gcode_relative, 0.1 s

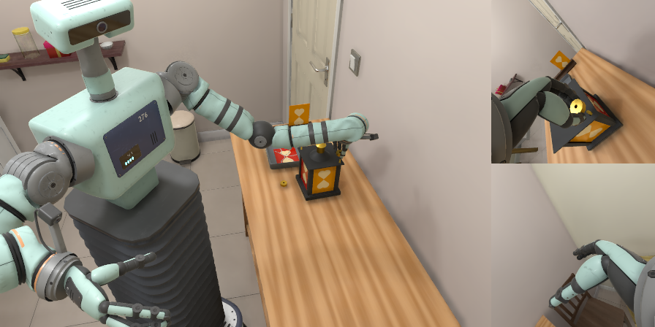R 447 -341 581, 61 74 -27, 77 -63 0, 81, tips 13 -10 103, 18 89 104, 3 90 105. L 462 529 203, 0 1 -100, 64 -77 0, 22, tips 13 -23 104, 20 -57 105, 6 -56 104. Base. Camera 709 -502 1008, -41 65 -63, 87 49 -6

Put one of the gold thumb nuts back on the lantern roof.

T2 G91 G1 X1.1 Y-0.7 Z-3.9 A0.0 B0.0 C0.0 S7.1
